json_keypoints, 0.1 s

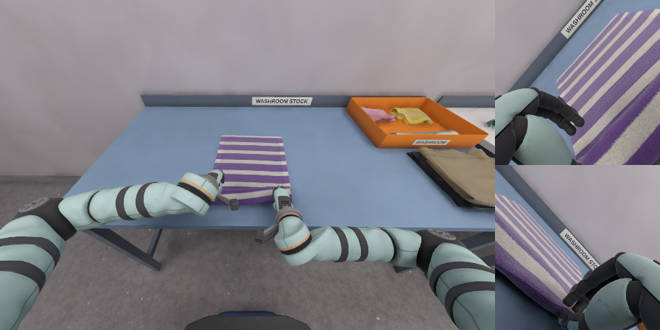R 491 -95 821, 53 -1 -85, 85 -2 53, 6, tips 13 30 104, 17 48 105, 4 48 105. L 497 88 862, 16 -1 -99, -99 3 -16, 48, tips 13 -9 104, 18 -69 105, 4 -69 105. Base. Head 0 34. Camera 190 0 1296, 69 0 -72, 0 -100 0
{"right": {"points": [427.6, -94.2, 922.8, 480.1, -95.1, 814.1, 501.8, -95.6, 827.7], "thumb": [12.6, 29.6, 104.1], "index": [17.4, 47.5, 104.9], "middle": [3.9, 48.0, 105.2]}, "left": {"points": [477.3, 89.3, 980.3, 463.4, 89.2, 856.4, 530.1, 87.5, 867.4], "thumb": [12.6, -9.1, 104.5], "index": [18.0, -69.2, 105.1], "middle": [3.6, -69.4, 105.0]}, "base": [0.0, 0.0, 0.000], "head": [0.000, 0.599]}

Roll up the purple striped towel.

{"right": {"points": [427.8, -94.3, 922.6, 480.8, -95.3, 814.3, 501.7, -95.8, 827.3], "thumb": [12.9, 29.9, 103.7], "index": [17.3, 46.5, 104.2], "middle": [3.8, 47.3, 104.7]}, "left": {"points": [458.9, 88.6, 976.4, 460.4, 88.6, 851.8, 525.1, 86.9, 870.8], "thumb": [12.4, -8.7, 104.2], "index": [18.0, -69.4, 105.1], "middle": [3.6, -69.7, 105.2]}, "base": [0.2, 0.0, 0.000], "head": [0.000, 0.597]}
